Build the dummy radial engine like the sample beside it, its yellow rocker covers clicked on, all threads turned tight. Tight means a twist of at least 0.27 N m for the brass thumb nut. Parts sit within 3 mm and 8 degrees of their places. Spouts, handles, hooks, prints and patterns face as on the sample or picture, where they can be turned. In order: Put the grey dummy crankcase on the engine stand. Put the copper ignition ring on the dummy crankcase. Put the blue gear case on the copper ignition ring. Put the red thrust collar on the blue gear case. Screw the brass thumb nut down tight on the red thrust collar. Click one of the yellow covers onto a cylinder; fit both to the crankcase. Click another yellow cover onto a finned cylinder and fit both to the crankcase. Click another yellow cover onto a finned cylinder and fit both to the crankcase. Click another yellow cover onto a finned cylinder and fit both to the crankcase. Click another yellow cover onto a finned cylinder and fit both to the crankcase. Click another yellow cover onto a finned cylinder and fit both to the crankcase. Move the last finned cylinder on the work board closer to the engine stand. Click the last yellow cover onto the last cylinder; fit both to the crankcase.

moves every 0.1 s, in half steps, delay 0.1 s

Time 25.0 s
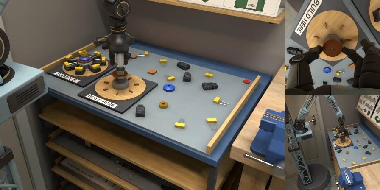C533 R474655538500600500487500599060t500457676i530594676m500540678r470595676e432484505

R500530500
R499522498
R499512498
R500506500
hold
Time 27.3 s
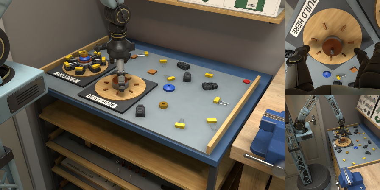C533 R474659538500600500487500599139t500417676i530625656m500579678r470625657e434486507

R507488500500498500500t500508500m500490500
R521492499500494500500t500507500m500489500
R537498499500490500500t500506500m500488500
R558500500500486500500t500507499m500488500e530514496
R577500501500482500500t500507499m500488500e540518493
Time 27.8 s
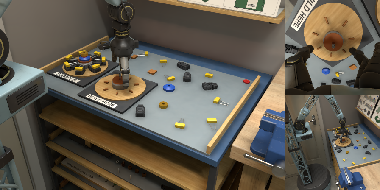C533 R481658538500600500480500598111t500428676i530625656m500563678r470625657e437487505

R589500501500478500500t500508499m500489500e548522488
R593502501500478500500t500508500m500489500e555524486
R593500501502478499500t500509500m500489496e554524485
R592500502502478499500t500509500m500488491
R593502501502478499500t500510500
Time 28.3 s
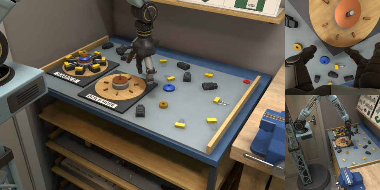C533 R505658538500600500461500592082t500439676i530625656m500544674r470625657e451493502

R593510501500476500500t500510500m500495493
R588518499500478500500t500509500m500498496
R576526499500482500500t500510496
R557526501502486499500t500511490
R536522502501492497500t500506496i500499501m500498499
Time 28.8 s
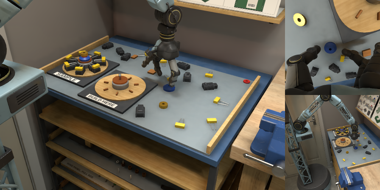C533 R525662538499600500446500584062t500454673i530625656m500539667r470625657e465503499

R519514500501496497500t500503503i500496504m500494499r500497503
Rt500501497i500500501m500501500r500499500
R502500499t500503497m500499500
Rt500504496i500498501m500496499r500499501
R500500500t500501495i500501499m500502500r500504497
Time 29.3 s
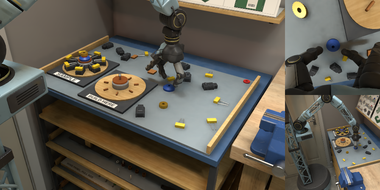C533 R528664538500600500444500583054t500459668i530623659m500536666r470620661e466505499

Ri500503497
Rt500499497i500505496m500504501
Ri500504496r500503497
hold
R500508500i500501499
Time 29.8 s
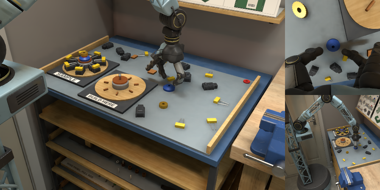C533 R528664538500600500444500583056t500459664i530624657m500539667r470622659e466505499

R499522503r500504497
R499534503
R500538504r500502498
R499534503
R498524501
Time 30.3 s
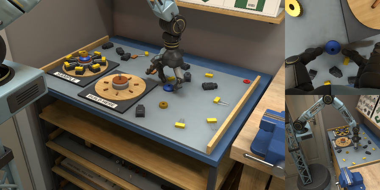C533 R528672539500600500444500583057t500459665i530625657m500539667r470625657e469510501

R500512500
R499506498
hold
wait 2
Rt500499501
hold
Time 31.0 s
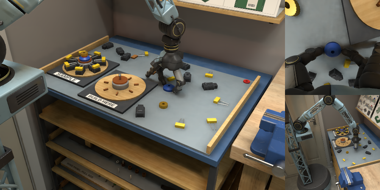C533 R528673539500600500444501583056t500459664i530625657m500539667r470625657e470511502

hold
R500508500t500503495m500497495
R500512500t500503497m500498499
Rt500504499i500496504m500495499r500495504
Rt500504500i500493506m500495500r500493506
R498506501i500493506r500493506
Ri500492506r500492506
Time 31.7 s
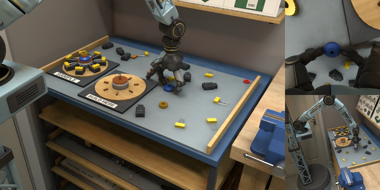C533 R528674539500600500444500583049t500462661i530619662m500535664r470619662e470512502

R499498498i500492506m500497499r500492506
R499488498t500503499i500492506r500492506
R499470498i500492505r500492505
R497450499i500494504m500497498r500492505
R488432500m500496498e466454490
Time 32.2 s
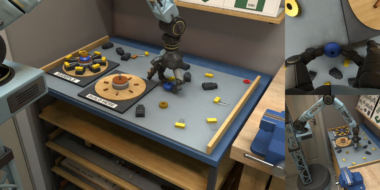C533 R528669539500600500444500583049t500463661i530608670m500535664r470607670e468508500

R475424501i500495503r500494503
R449426500t500503499i500497502
R429434498r500496502
R410450497i500498501
R400466499t500503499i500499500
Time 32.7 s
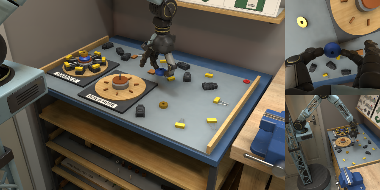C533 R514652539501600500444500583049t500463661i530604672m500534663r470601673e454492497

R394484498
R393494496i500499500
R393500496i500497501
R396500497
R407500497
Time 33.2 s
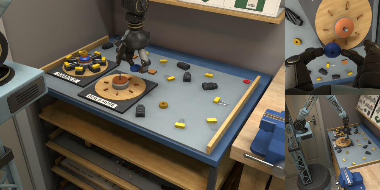C533 R486650538501600500444500583049t500463660i530600674m500535663r470600674e440483497

R425500498
R449500500
R469500499
hold
R497500499
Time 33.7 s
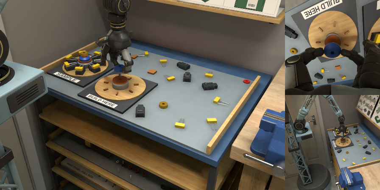C533 R474650538500600500444500583049t500463660i530600674m500535663r470600674e434480497

hold
hold
hold
R500518500e505510516
R499534503
R499532503
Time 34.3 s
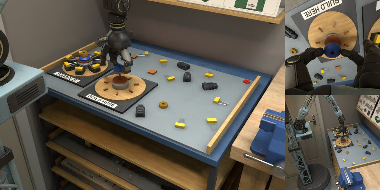C533 R474652538500600500444500583049t500463660i530600674m500535663r470600674e435482500

R501516502
R502506499
R501506502
R501506502
R500504500
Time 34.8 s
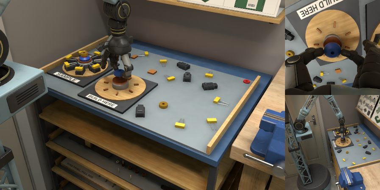C533 R474656538500600500444500583049t500463660i530600674m500535663r470600674e437484502

R500502500
hold
hold
R500500500
hold
